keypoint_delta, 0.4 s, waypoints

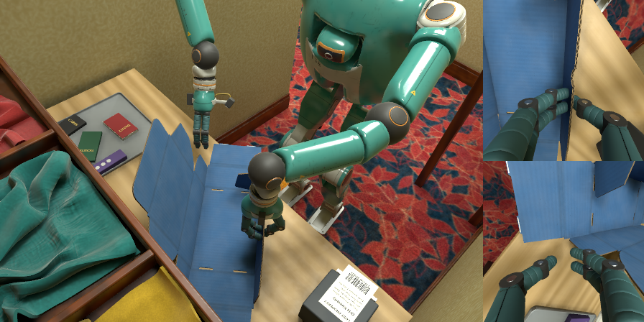R -88 847 762, -4 87 -49, -7 -49 -87, 20, tips 0 -19 145, 12 18 147, -12 18 147. L 62 844 474, 0 100 0, 100 0 -8, 0, tips 0 15 144, 12 1 144, -12 1 144. Base. Camera 1669, 2 77 63, 100 -2 0

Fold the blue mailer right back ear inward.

R461523463501503507500500498t500501500i500500500m500500500 L500510500501500501501500501t500479490i500516491m500515492 B500500500
